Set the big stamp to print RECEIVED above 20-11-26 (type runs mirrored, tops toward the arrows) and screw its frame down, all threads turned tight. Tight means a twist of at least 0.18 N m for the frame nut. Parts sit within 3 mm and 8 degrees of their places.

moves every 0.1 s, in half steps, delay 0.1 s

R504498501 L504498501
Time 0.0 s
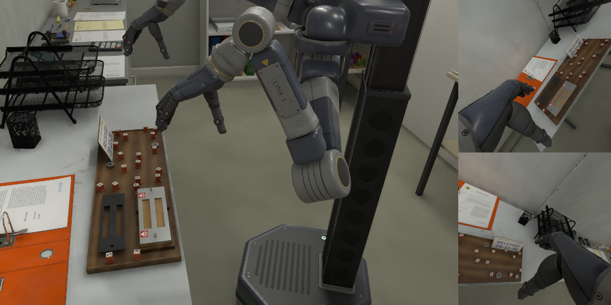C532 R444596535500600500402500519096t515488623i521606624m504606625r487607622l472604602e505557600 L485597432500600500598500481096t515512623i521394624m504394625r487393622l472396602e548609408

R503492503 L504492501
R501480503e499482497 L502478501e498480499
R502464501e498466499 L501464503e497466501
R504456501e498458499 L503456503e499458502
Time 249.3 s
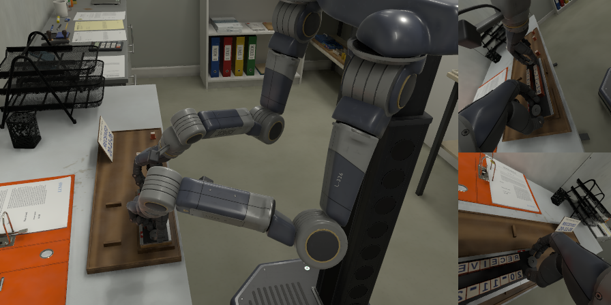C532 R453664468500600500411500546029t515525624i524568625m506569625r490541562l479540556e530637508 L463663424500600500541500409029t515475624i524432625m506431625r490460566l478461559e544629387

Rl500500502 L500496500500562500500t501486497i499507499m500507498l501500497
Rr500500502 L502498502500562500500t499507502i501496501m500496501r500500502l500500502
Rr500500502 L502498502500558500500m500494502r500500502l500500502
Rr500500502 L500498502500536500500
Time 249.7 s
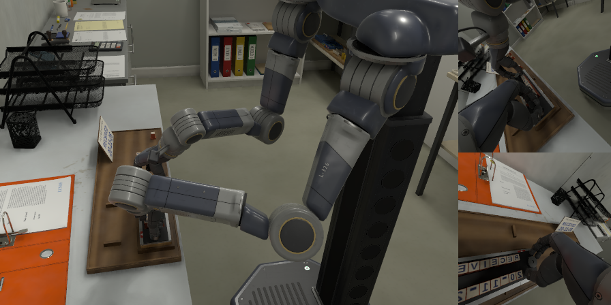C532 R453664468500600500411500546028t515525624i524568625m506568625r490541564l478539559e530637508 L463662424500600500495500400010t516462622i523438624m506438623r491460563l479461557e532621383

Lr499500501l500500501
hold
hold
hold
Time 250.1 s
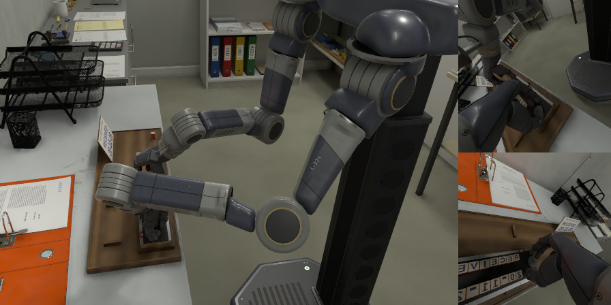C532 R453664468500600500411500546028t515525624i524568625m506568625r490541566l478540559e530637509 L463662424500600500479500402028t515475624i524432625m506432625r490460566l479461560e528618383

hold
R500500502
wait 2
L502502498t500499500i500501500m500501500
L501506496
L500508498
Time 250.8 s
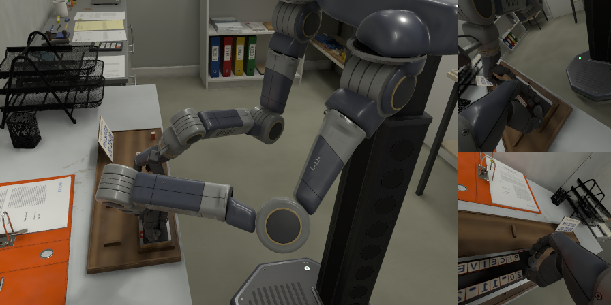C532 R453664468500600500411500546028t515525624i524568625m506568625r490541566l478540559e530637509 L463663424500600500480500402028t515475624i524432625m506432625r490460566l479461560e528618383

L500508502t500495500i500504500m500504500
R500498502 Lt500495500i500505500m500505500
L502502502t500495500i500505500
Lt500500499i500505500m500499500
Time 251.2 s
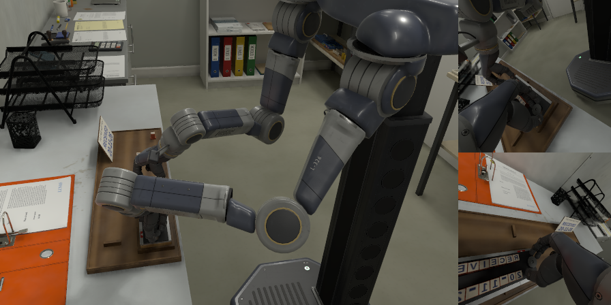C532 R453664468500600500411500546028t515525624i524568625m506568625r490541566l478540559e530637509 L463664424500600500480500402021t515471625i524436626m506435625r490460566l479461560e528618384

Lt501489497i499505499m500505498r500500499l500500499
Lt502476491i498510496m499511495r500500497l500500497
L502500500500504500500t504467487i497515494m499515494l501500497e495492495
L502500500500518500500t503472489i498513495m499513494r500500497
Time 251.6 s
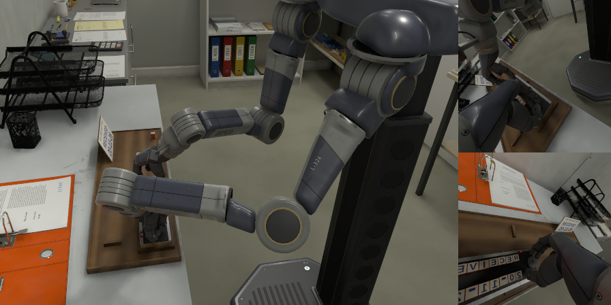C532 R453664468500600500411500546028t515525624i524568625m506568625r490541566l478540559e530637508 L463664424500600500479500402017t515469624i524438625m506436625r490460564l478461558e528618384

L500498500500534502500t501478492i498511496m500511496r500500497l501499497
L500498502498540502500t500476490i498513495m500513494
L502498502498540500500t500473488i497515494m500514494r500500497
L502498502500538500500t499471488i497516494m500515494r500499497l500500498
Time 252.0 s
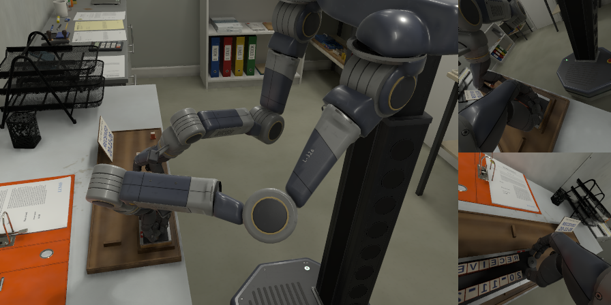C532 R453664468500600500411500546028t515525624i524568625m506568625r490541566l478540559e530637508 L463664424499600500456500410016t518468624i524437625m506437625r490460561l479460555e522614384

L502498502500534500500l500500498
L502498502500520500500m500514494r500499498l500499498
Lt497471487r500499498l500499498
hold
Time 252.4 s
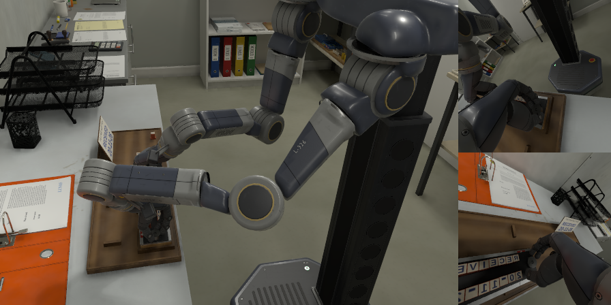C532 R453664468500600500411500546028t515525624i524568625m506568625r490541566l478540559e530637509 L463664424500600500440500420016t519468624i523437625m506437625r490459558l478459552e517610387

hold
Lr500499499l500499499
hold
Lt495471488r500498499
L504500501
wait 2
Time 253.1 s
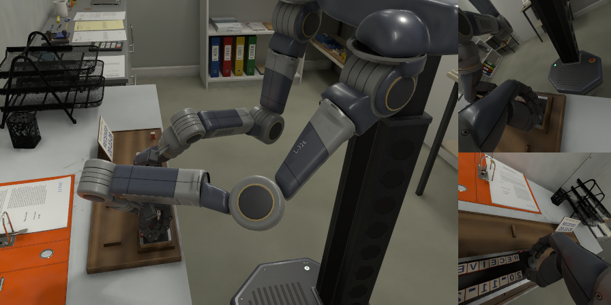C532 R453664468500600500411500546028t515525624i524568625m506568625r490541566l478540559e530637509 L463664424500600500440500420016t518468624i523437625m506437625r490457556l478458551e517610387

L502500502498516500500
L502498502498526500500t495470487i498515495
L502498502500520500500
hold
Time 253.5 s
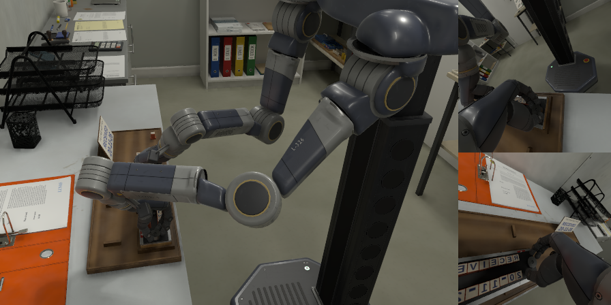C532 R453664468500600500411500546028t515525624i524568625m506568625r490541566l478540559e530637509 L463664424499600500433499426016t518469624i523438625m506437625r490457556l478458551e515608388

hold
L502500502500514500500t494470487i498514495
L502500502500526500500
L502498502498520500500
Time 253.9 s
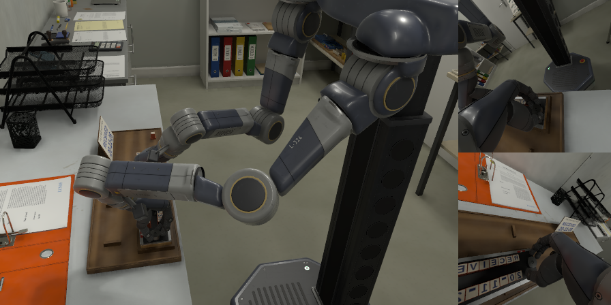C532 R453664468500600500411500546028t515525624i524568625m506568625r490541566l478540559e530637509 L463664424499600501428500431016t517469624i524438625m506437625r490457556l478458551e514607389

hold
Lt493471487
hold
L504500501500502500500
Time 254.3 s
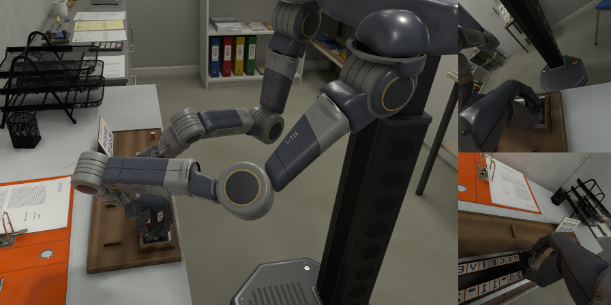C532 R453664468500600500411500546028t515525624i524568625m506568625r490541566l478540559e530637509 L463664423499600500422500437016t517469624i524439625m505437625r490457556l478458551e512606390

L504500501500510500500
L502500502500518500500t504473489
L504500501500514498500
hold
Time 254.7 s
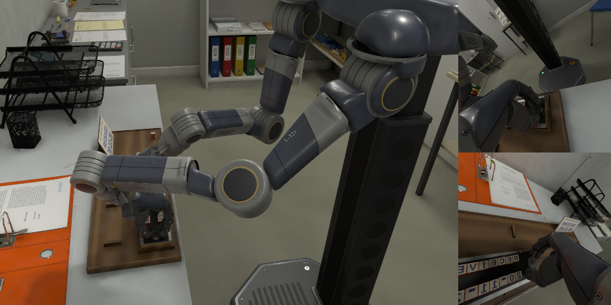C532 R453664468500600500411500546028t515525624i524568625m506568625r490541566l478540559e530637509 L463664424499600501418500442015t508467623i525438625m505437625r490457556l478458551e511605391

L504500499498502500500t504472489
hold
Lt504478492i497511496m500511495
Lt501493498i499504499m500504499
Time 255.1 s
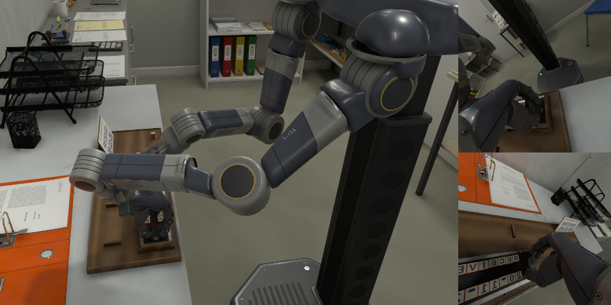C532 R453664468500600500411500546028t515525624i524568625m506568625r490541566l478540559e530637509 L463664424500600500417500444015t509468623i525438625m505437625r490457556l478458551e510605392

Lt500501500i500499500m500499500
Lt499502500i500498500m500498500
L504500499t499503500i500497500m500496500
Lt500503500i500496500m500496500
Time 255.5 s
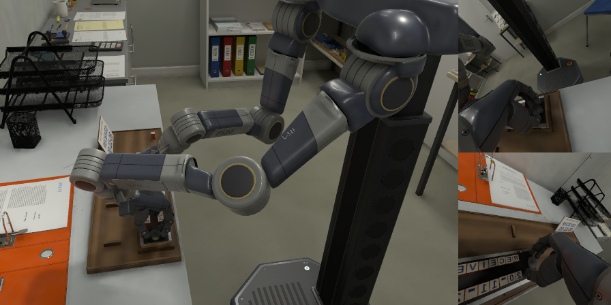C532 R453664468500600500411500546028t515525624i524568625m506568625r490541566l478540559e530637509 L463664424500600500417500444019t509470624i525436625m505436625r490457556l478458551e510605392

Lt503506500i500495500m501494500r500502504l500502503
Lt505504500m501496500l500501503
Lt504503501i499498500m501499500r500502507l501502506
Lt503500501l501501503
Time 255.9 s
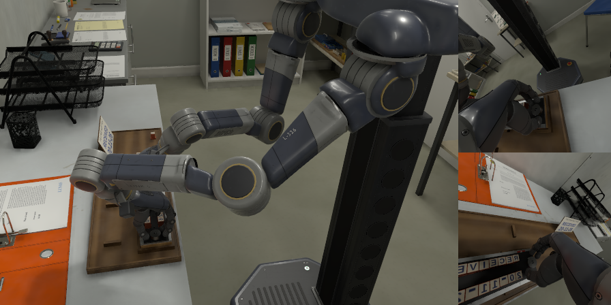C532 R453664468500600500411500546028t515525624i524568625m506568625r490541566l478540559e530637508 L463664424500600500417500444030t512475624i525431625m506430625r490459559l478459553e510605392

L502496502500494500500m500499500r500501506l501501506
L502490502500470500500t502495499i500503499m500502499r500500503l500501503
L502486500500442500500t501499500i500501500m500501500l500500502e536522464
L502490500500430502500r500500501l500500501e549532460
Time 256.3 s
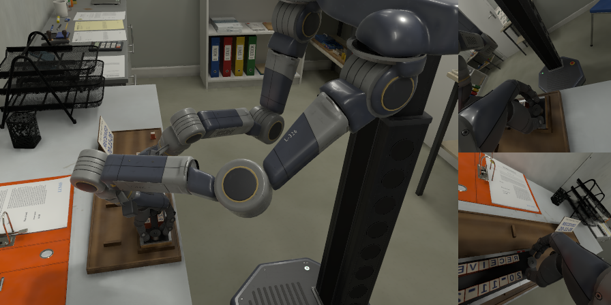C532 R453664468500600500411500546028t515525624i524568625m506568625r490541566l478540559e530637508 L463664424500600499423500437029t514475624i524431625m506430625r490460565l479461559e512606390

L504496499500428502500e555540469
L502498502502428500500
L502498502502434500500
L502500502500460500500
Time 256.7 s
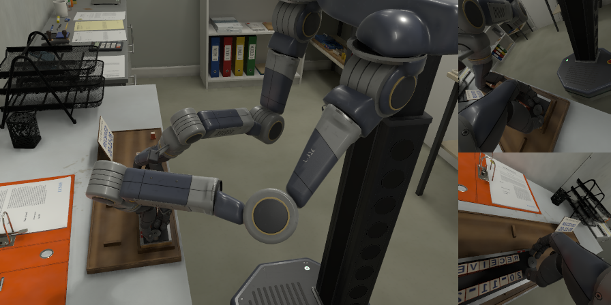C532 R453664468500600500411500546028t515525624i524568625m506568625r490541566l478540559e530637509 L463662424500600500467500406028t515475624i524432625m506432625r490460566l478461560e524615383

L502500500500486500500
hold
L500498502
Lt500499500
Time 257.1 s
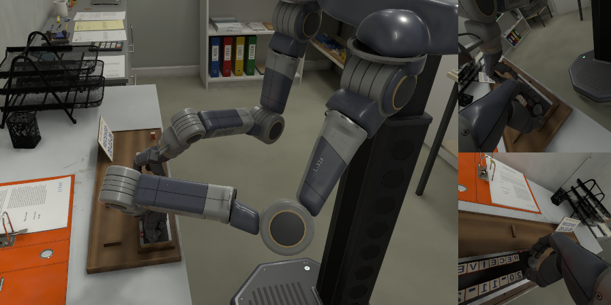C532 R453664468500600500411500546028t515525624i524568625m506568625r490541566l478540559e530637509 L463662423500600500485500401028t515475625i524432625m506432625r490460566l478461560e529618383

L500502502t500494499i500502500m500502500r500500499l500500499
L500506502498498500500t500499500i499500500m500499500r499500500l501500500
L502508502i500501500m500501500
L502508502t500498500i500504500m500504500
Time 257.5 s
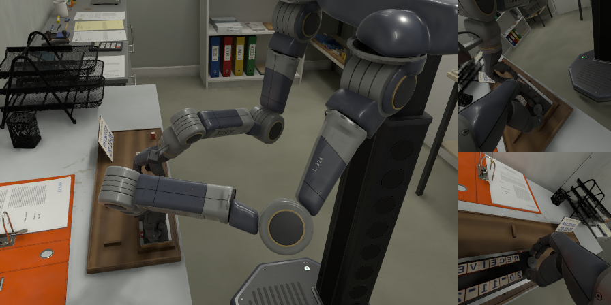C532 R453664468500600500411500546028t515525624i524568625m506568625r490541566l478540559e530637509 L463663424500600500485500401024t515471624i524433625m506433625r490460566l479461559e529618383

Lt500496500
Lt500495500i500505500m500504500
Lt500499500i500499500m500499500
Lt501489497i499506498m500505498r500500499l500500499
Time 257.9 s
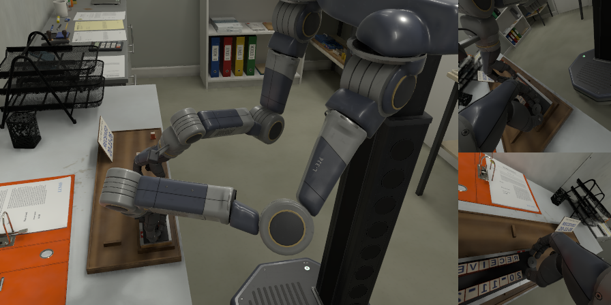C532 R453664468500600500411500546028t515525624i524568625m506568625r490541566l478540559e530637509 L463664424500600499486499401020t515470625i524435626m506435625r490460566l479461560e529618383

Lt503476491i498513496m499512495r501500497l500500497
L502500500500502500500t504467485i497518493m499517492
L502498502500518500500m499516493r500500497
L500498502500532500500i497518494m500516493r500500497l501499498
L500498502500528500500l501499498
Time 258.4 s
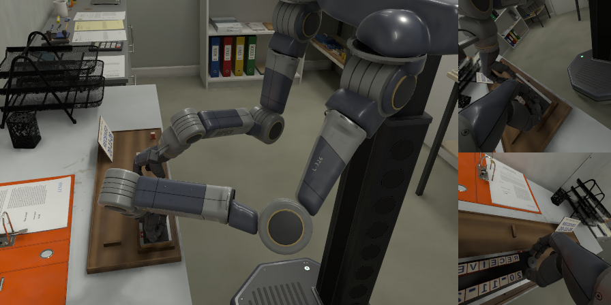C532 R453664468500600500411500546028t515525624i524568625m506568625r490541566l478540559e530637509 L463664424500600499480500402016t515467624i523436625m505437624r490460563l479461557e528617383

L502498502500518500500i498518494r500500497l501499498
Lt501470486r500500497l500500498
hold
Lt499469486r500499497l500500498
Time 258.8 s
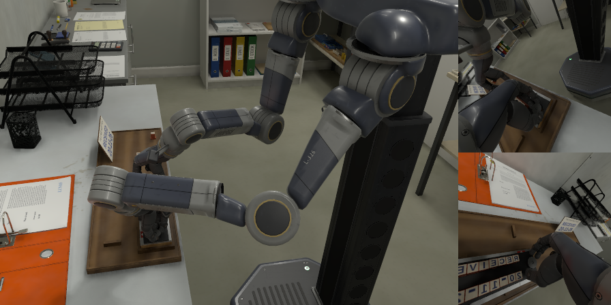C532 R453664468500600500411500546028t515525624i524568625m506568625r490541566l478540559e530637509 L462664424500600500466500406015t518467624i525437625m505438624r490460560l479460554e524615384

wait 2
Lr499499499l500499499
hold
L504498501500508500500
L504498501500518500500t498470486r500498499l500499499
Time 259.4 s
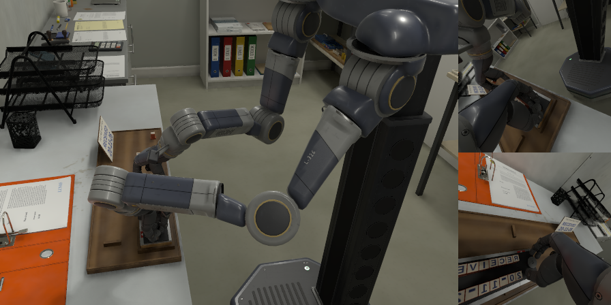C532 R453664468500600500411500546028t515525624i524568625m506568625r490541566l478540559e530637509 L462664424500600500466500406015t518467624i525437625m505438625r490459557l478459552e524615384

L504498501500516500500
hold
hold
L504498501500510500500
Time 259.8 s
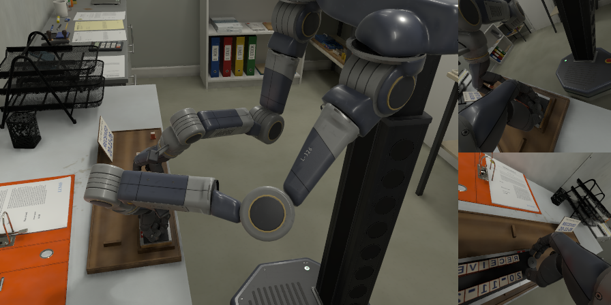C532 R453664468500600500411500546028t515525624i524568625m506568625r490541566l478540559e530637509 L462664424500600500458500409015t519467624i525437625m505438624r490457556l478458551e522613385

L504498501500518500500t496470486
L504498501500514500500
hold
Lt494470486m500513494
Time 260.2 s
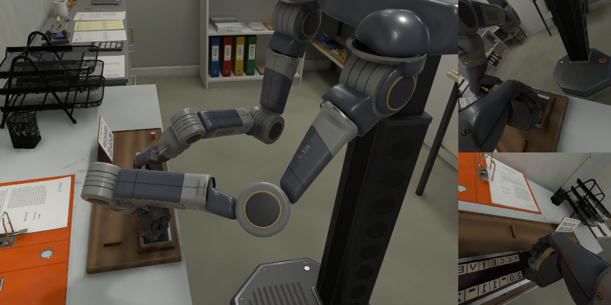C532 R453664468500600500411500546028t515525624i524568625m506568625r490541566l478540559e530637509 L462664424500600500451500413015t519467624i525437625m505438624r490457556l478458551e520612386

hold
L506498501498504500500
L504498501498512500500
L504498501500518500500t493470486
L504498501500514500500
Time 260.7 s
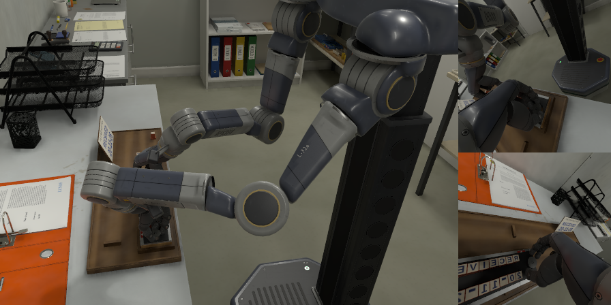C532 R453664468500600500411500546028t515525624i524568625m506568625r490541566l478540559e530637509 L462664424499600500448499415014t519467624i525437625m504439624r490457556l478458551e519611386

hold
Lt492470486
hold
L504498501500504500500
L504498501500508500500t491470486
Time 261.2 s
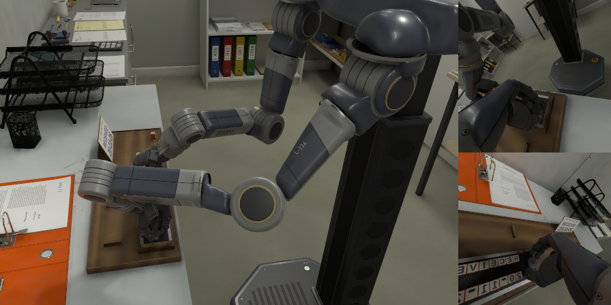C532 R453664468500600500411500546028t515525624i524568625m506568625r490541566l478540559e530637509 L462664424499600500443499418014t519467624i525437625m504439624r490457556l478458551e518610387

L504498501500510500500
Lt490470486i496518493
hold
L506498499500504500500
Lt489470486
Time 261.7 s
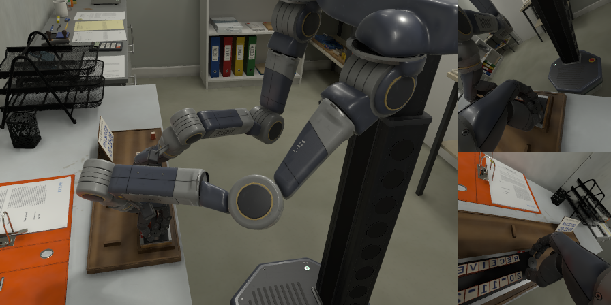C532 R453664468500600500411500546028t515525624i524568625m506568625r490541566l478540559e530637509 L462664424500600500440500420015t519467624i524436625m504439624r490457556l478458551e517610387

L504498501
R502496500t500499500 Lt496477491i498514495m501511495
R502486500t500504499i499498499m500498499 Lt497492498i500505499m501504499
R504470501t501506499i499497499m500497499r500500499l501500499 L504496501t501500500i500499500m500499500
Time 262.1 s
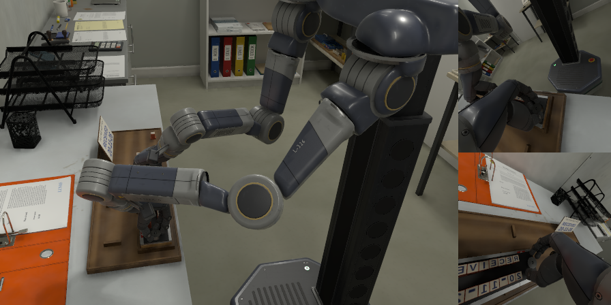C532 R453664468500600500411500546029t515524624i524568625m506568625r490541566l478540559e530637508 L462664424500600500440500420015t518468624i523436625m504439624r490457556l478458551e517610387

R510454510t500501500i500502500m500502500 L504484499t500502500i500498500m500497500
R518442519t500489501i500511501m500511501r500499500l501500500 L506470499t499499500i499500500m500499500e496490489
R533436534t500481501i500517501m500517501 L514452497t499500500i500499500m500500499
R546432546i500514500m500514500r500500501 L525442493t498508500i500493500m500493500r500502504l501502502
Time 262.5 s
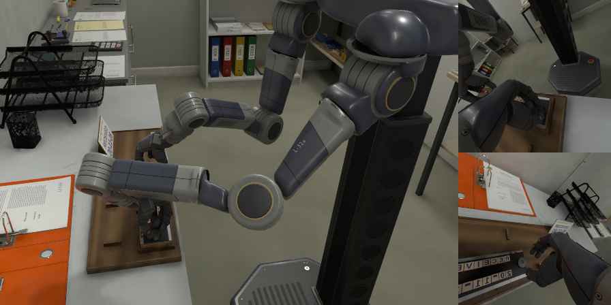C532 R456653471500600500411500546035t515522624i524573625m506573625r490540565l479540559e530637508 L463660424499600500439500421018t518469624i523435626m504437625r490457556l478458551e516609386

R550434549i500508500 L544436485t498517500i500484500m501483501r500501503l500501502e527498462
R548440546 L561432478t498520500i500482500m502480501r500502507l501502506e537486440
R536454536 L567434477t498515500i500488500e537472431
R523470524 L561440480r500500504l500501503e534464434
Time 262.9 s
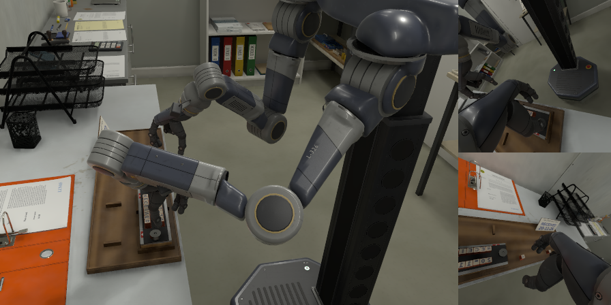C532 R466639481500600500411500546059t515510624i524584626m506584625r490540566l479540559e533638511 L473646420499600500439499421052t516486624i523419626m505419626r490459561l479460555e523608377

R511486512 L546454485500500498500r500500502l500500502e523464449
L531470490r500500502l500500502e513468465
L515486495e507480482
Lr500500502
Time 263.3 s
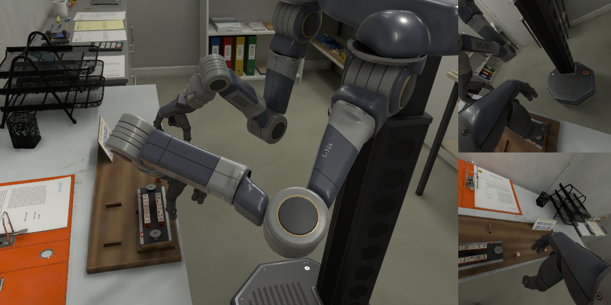C532 R467637483500600500411500546059t515510624i524584626m506584625r490540566l479540559e533638511 L482637416499600499439499421060t515491624i523416626m506416625r490459565l478460558e529601365

L500498502r500501501l500500501
hold
hold
hold
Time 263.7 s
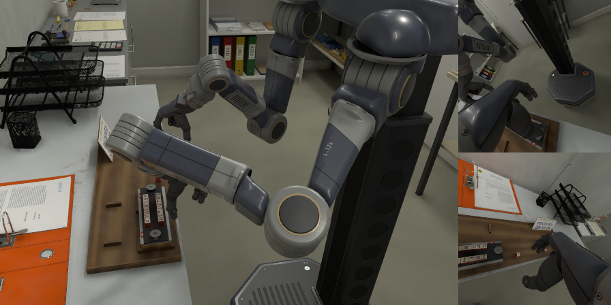C532 R467637483500600500411500546059t515510624i524584626m506584625r490540566l479540559e533638511 L482637416500600500439500421060t515491624i523416626m506416625r490460566l478461559e529600364

hold
hold
hold
hold
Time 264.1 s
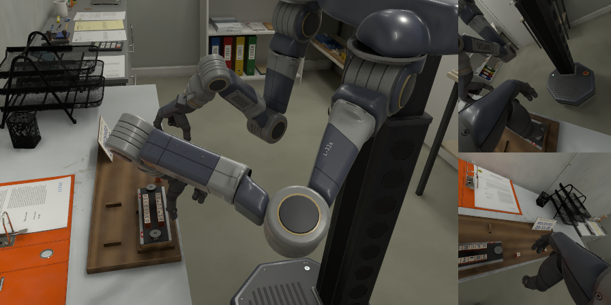C532 R467637483500600500411500546059t515510624i524584626m506584625r490540566l479540559e533638511 L482637416500600500439500421060t515491624i523416626m506416625r490460566l478461559e529600364

hold
hold
hold
hold
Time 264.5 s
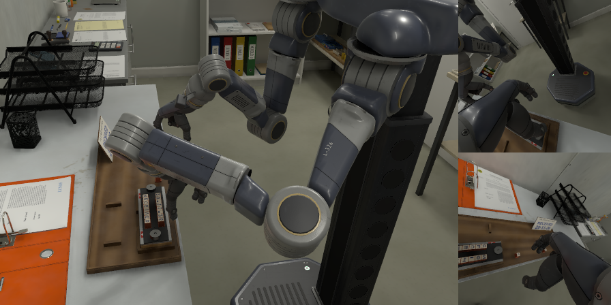C532 R467637483500600500411500546059t515510624i524584626m506584625r490540566l479540559e533638511 L482637416500600500439500421060t515491624i523416626m506416625r490460566l478461559e529600364

done
